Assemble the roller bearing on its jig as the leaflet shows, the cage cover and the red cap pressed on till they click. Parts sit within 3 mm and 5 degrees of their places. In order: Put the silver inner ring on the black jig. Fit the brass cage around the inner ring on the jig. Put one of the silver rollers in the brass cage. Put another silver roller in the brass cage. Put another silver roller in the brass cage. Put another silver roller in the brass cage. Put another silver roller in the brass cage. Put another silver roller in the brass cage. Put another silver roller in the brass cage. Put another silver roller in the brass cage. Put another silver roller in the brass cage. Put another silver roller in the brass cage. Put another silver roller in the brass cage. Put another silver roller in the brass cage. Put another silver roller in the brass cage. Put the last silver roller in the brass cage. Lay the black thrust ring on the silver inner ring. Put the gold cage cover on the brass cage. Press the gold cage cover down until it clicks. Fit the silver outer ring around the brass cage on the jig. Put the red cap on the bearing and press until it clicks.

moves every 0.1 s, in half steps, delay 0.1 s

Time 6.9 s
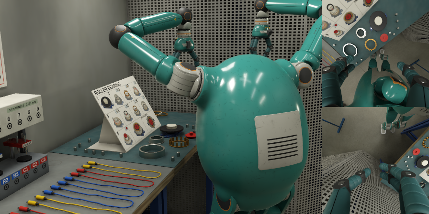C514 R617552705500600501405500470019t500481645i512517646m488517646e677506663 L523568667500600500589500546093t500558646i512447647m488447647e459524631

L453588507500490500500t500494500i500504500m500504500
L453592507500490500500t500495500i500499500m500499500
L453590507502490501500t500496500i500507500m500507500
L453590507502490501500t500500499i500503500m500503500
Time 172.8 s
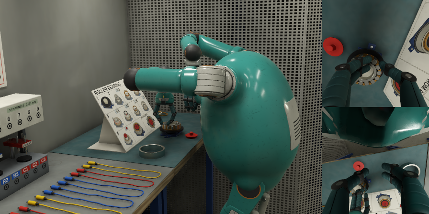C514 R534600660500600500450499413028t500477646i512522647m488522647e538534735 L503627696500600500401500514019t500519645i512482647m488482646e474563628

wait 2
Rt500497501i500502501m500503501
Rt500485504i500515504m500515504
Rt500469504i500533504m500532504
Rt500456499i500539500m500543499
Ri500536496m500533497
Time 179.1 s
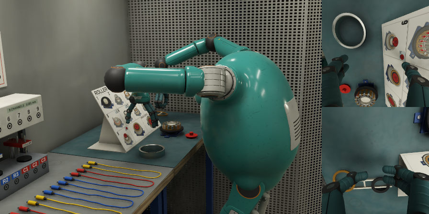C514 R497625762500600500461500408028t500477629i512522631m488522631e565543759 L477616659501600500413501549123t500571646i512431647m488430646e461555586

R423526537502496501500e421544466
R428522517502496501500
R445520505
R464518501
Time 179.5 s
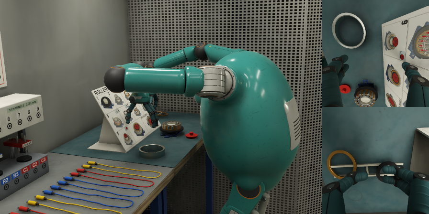C514 R480631770500600499464500407028t500477629i512522631m488522631e550553752 L477616659501600500413501549123t500571646i512431647m488430646e461555586

R482512501
hold
hold
hold
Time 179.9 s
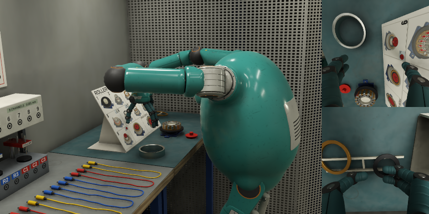C514 R478632770500600500464500407028t500477629i512522631m488522631e548555750 L477616659501600500413501549123t500571646i512431647m488430646e461555586

R496508498
R493518497
R495526496
R498528499503500499500
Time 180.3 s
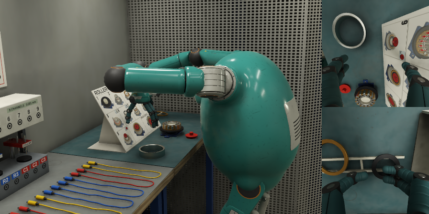C514 R477636769500600500464500407028t500477629i512522631m488522631e546558749 L477616659501600500413501549123t500571646i512431647m488430646e461555586

R500528500
R500526500500500500500
R500520500
R500514500
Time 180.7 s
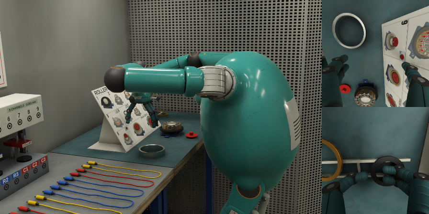C514 R477641769500600501464501407028t500477629i512522631m488522630e545561748 L477616659501600500413501549123t500571646i512431647m488430646e461555586

R502510501
hold
hold
Rt500503500i500495500m500498502
Rt500504500m500497502
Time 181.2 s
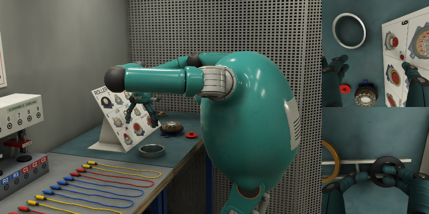C514 R477641769499600500464500407027t500477629i512521631m488521629e546561748 L477616659501600500413501549123t500571646i512431647m488430646e461555586

Rt500504500i500495500m500497502
Rt500503500i500495500m500497502
Rt500503500i500495500m500497502
Rt500503500i500495500m500497502
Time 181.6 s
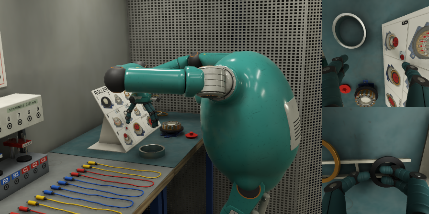C514 R477641769499600500464500407017t500481630i512515631m488517629e546561748 L477616659501600500413501549123t500571646i512431647m488430646e461555586

Rt500504500i500495500m500497502
Rt500504500i500495500m500497502
Rt500499500i500499500m500497502
Rt500500499i500498499m500501501
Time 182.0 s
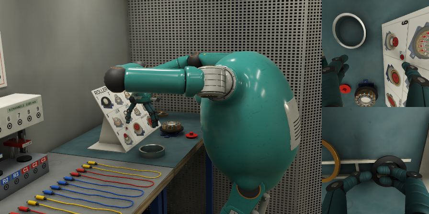C514 R477641769499600500464500407012t500484630i512511632m488515630e546561748 L477616659501600500413501549123t500571646i512431647m488430646e461555586

Rt500504497i500496497m500499499
Rt500507496i500494497m500497499
Rt500507496i500494497m500495499
R504504502t500507497i500494497
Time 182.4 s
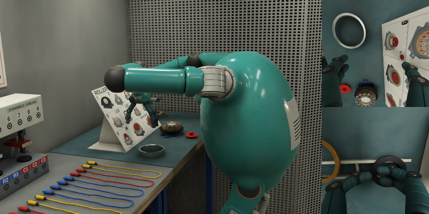C514 R477641769499600501464500407010t500485628i512510630m488515629e546561748 L477616659501600500413501549123t500571646i512431647m488430646e461555586

R502502501
Rm500495498
Ri500493497
hold
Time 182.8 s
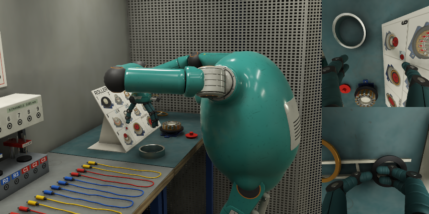C514 R477641769500600501464500407010t500485629i512510630m488514629e545561748 L477616659501600500413501549123t500571646i512431647m488430646e461555586

Rt500503499i500496498m500497499
R502502501t500502499i500497499
R500500500
R498498499502500501500
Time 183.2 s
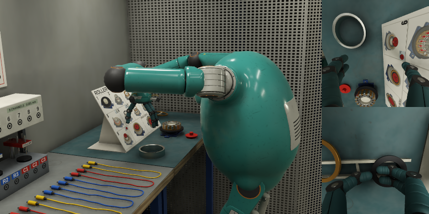C514 R477641769500600501464501407010t500485629i512510631m488514630e545561748 L477616659501600500413501549123t500571646i512431647m488430646e461555586

R498494499t500502499m500498499
R500490500
R500484500
R500482500
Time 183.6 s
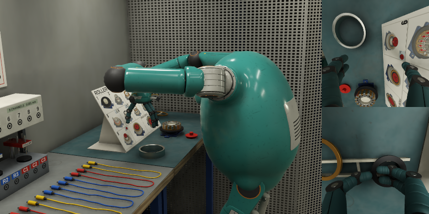C514 R477639769500600502464501407010t500485629i512510631m488514630e546560749 L477616659501600500413501549123t500571646i512431647m488430646e461555586

R500480500
R500480500e499484497
R500482500e497484497
R498484499e498490499
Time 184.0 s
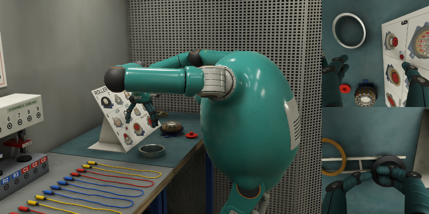C514 R477634769499600502464501407010t500485629i512510631m488514630e546556748 L477616659501600500413501549123t500571646i512431647m488430646e462555586

hold
R500498500
hold
hold
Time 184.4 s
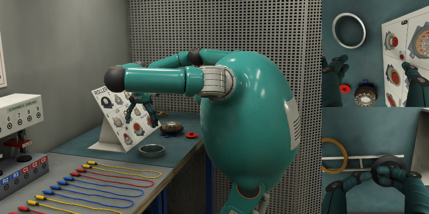C514 R477634769499600502464501407010t500485629i512510631m488514630e546556749 L477616659501600500413501549123t500571646i512431647m488430646e461555586

hold
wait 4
R519488498498494499500
R539476496498490499500
R562474494500490500500
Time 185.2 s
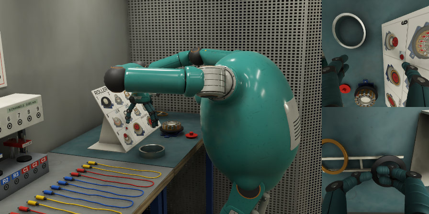C514 R479632769500600501467501406010t500485629i512510631m488514630e551552752 L477616659501600500413501549123t500571646i512431647m488430646e461555586

R579480486500488500500e579450543
R579482462498488499500e576450535
R569480437498488499500e564456523
R551482418498488499500e543466511
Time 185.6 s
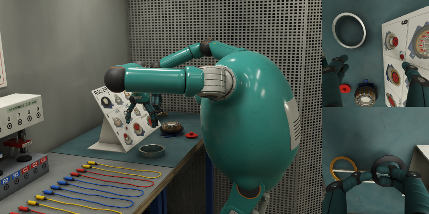C514 R496628763500600501475501403010t500485629i512510631m488514630e567542760 L477616659501600500413501549123t500571646i512431647m488430646e461556586

R534482408498488499500e522470501
R525486404496490498500
R520486401498490499500
R518484400498488499500
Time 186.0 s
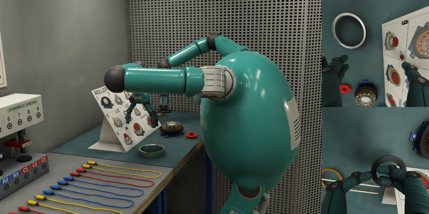C514 R503624743500600501483501401010t500485629i512510631m488514630e570536760 L477616659501600500413501549123t500571646i512431647m488430646e461555586

R518486400498488499500
R517488402498488499500e475480482
R517492406498488499500e471478478
R516504419498488499500
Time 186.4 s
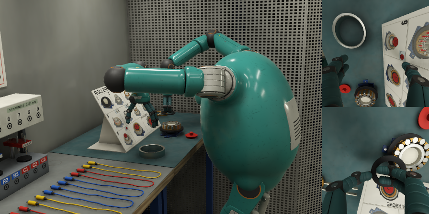C514 R507621722500600501492501400010t500485629i512510631m488514630e565532756 L477616659501600500413501549123t500571646i512431647m488430646e461555586

R514516436498490499500
R510526460498494499500
R502526481498498499500
R501516494
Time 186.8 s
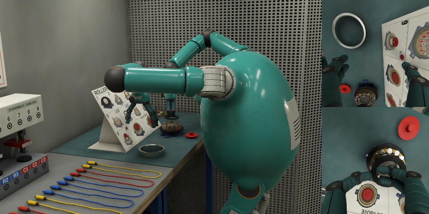C514 R510625710500600500498500400010t500485629i512510631m488514630e560534754 L477616659501600500413501549123t500571646i512431647m488430646e461555586

hold
hold
R500500500
hold
R499504502
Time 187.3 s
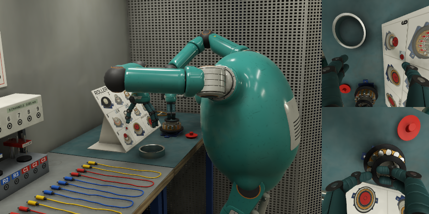C514 R510627709500600500498500400010t500485629i512510631m488514630e560534754 L477616659501600500413501549123t500571646i512431647m488430646e461555586

R498508504
R499510502
R500508500
R500508500
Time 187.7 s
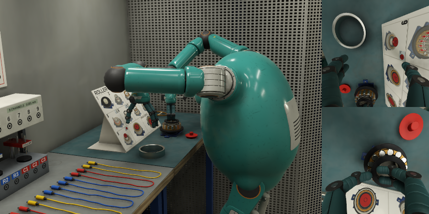C514 R510629710500600500498500400010t500485629i512510631m488514630e559535754 L477616659501600500413501549123t500571646i512431647m488430646e461555586

R500508500
R500508500
R500508500
R500506500
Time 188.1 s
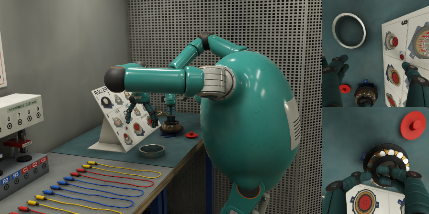C514 R510630710500600500498500400010t500485629i512510631m488514630e559537754 L477616659501600500413501549123t500571646i512431647m488430646e461555586

hold
hold
hold
Rt500501500i500498500
R500500500i500499500m500499500
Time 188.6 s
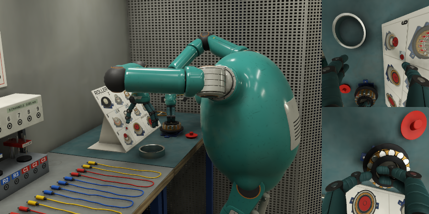C514 R510631710500600500498500400010t500485629i512510631m488514630e558537754 L477616659501600500413501549123t500571646i512431647m488430646e461555586

Rt500499500i500501500m500501500
Rt500498500i500502500m500503500
Rt500497500i500503500
hold
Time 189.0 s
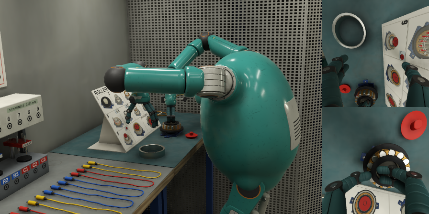C514 R510631710500600500498500400014t500483629i512511630m488516630e558537754 L477616659501600500413501549123t500571646i512431647m488430646e461555586

Rm500499500
hold
hold
R501500503
R500500504
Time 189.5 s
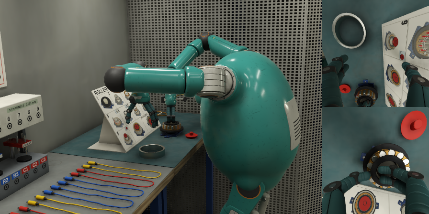C514 R510631710500600500498500400015t500482629i512513631m488515630e559537754 L477616659501600500413501549123t500571646i512431647m488430646e461555586

Rt500501500
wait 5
R499500502
hold
hold
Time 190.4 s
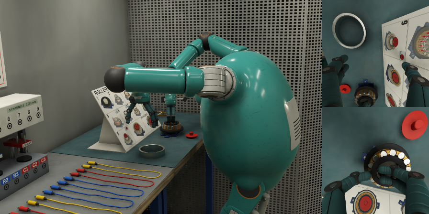C514 R510630710500600500498500400015t500482629i512514631m488515630e559537754 L477616659501600500413501549123t500571646i512431647m488430646e461555586

hold
R501500498
R502500496501500503500t500505501m500497501
Rm500496501
Rt500500501m500496500
Rt500500499i500498499m500499499
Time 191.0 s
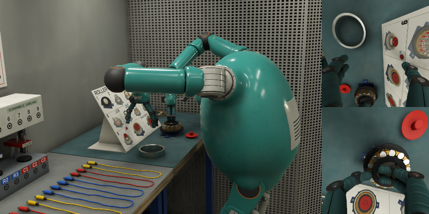C514 R510630710499600500498500400011t500485630i512514631m488514631e559536754 L477616659501600500413501549123t500571646i512431647m488430646e461555586

Rt500503498i500496498m500497498
Rt500506496i500494497m500496497
hold
Rt500506497i500494497m500495497
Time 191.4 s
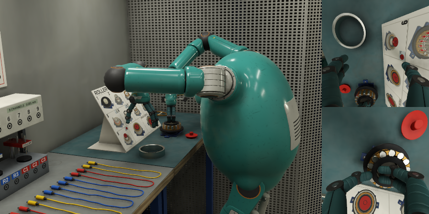C514 R510630710499600500498500400010t500486629i512513631m488513631e559537754 L477616659501600500413501549123t500571646i512431647m488430646e461555586

hold
Ri500494497
Rm500495497
hold
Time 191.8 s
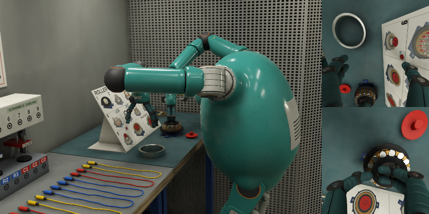C514 R510630710499600500498500400009t500486629i512513631m488513630e559537754 L477616659501600500413501549123t500571646i512431647m488430646e461555586

R501500498
R499498497
R499498497
R499500497
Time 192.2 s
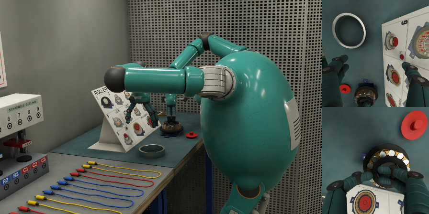C514 R510630710499600500498500400009t500486629i512512631m488513630e559536754 L477616659501600500413501549123t500571646i512431647m488430646e461555586

hold
R501502498
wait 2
R500500500
Rt500504498i500496498m500496498
Rt500501499i500498499m500499499
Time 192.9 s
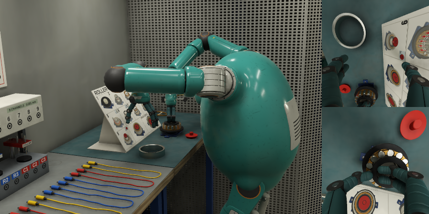C514 R510630709499600500498500400009t500486629i512512630m488513630e558537754 L477616659501600500413501549123t500571646i512431647m488430646e461555586

Rt500499500i500501500m500501500
Rt500498500i500502500m500502500
Rt500497500i500503500m500503500
hold
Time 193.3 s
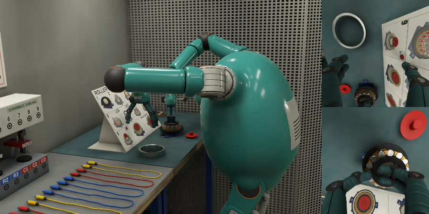C514 R510630709499600500498500400014t500484629i512515631m488515630e558537754 L477616659501600500413501549123t500571646i512431647m488430646e461555586

Ri500502500
hold
Ri500501500
R501500503
R500500504
Rt500500501
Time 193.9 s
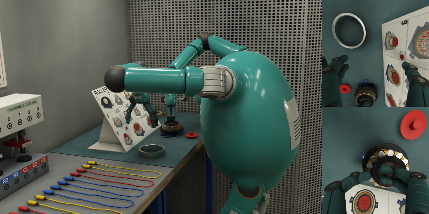C514 R510630710499600500498500400016t500483629i512516631m488516630e559537754 L477616659501600500413501549123t500571646i512431647m488430646e461555586

hold
hold
R499500497
R500500496499500497500t500504500i500496500m500496500
Rt500505500i500495500m500495500
